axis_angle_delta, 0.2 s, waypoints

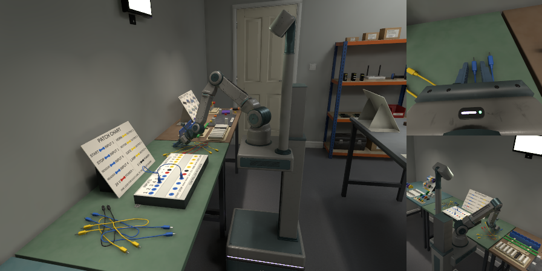R 641 -62 17, 81 -6 -59, -7 -100 0, 27. Base. Camera 36 1477 639, 24 -92 -32, -97 -23 -5

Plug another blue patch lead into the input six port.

position: 0.0 0.0 -0.6
base: 0.0 0.0 0.0
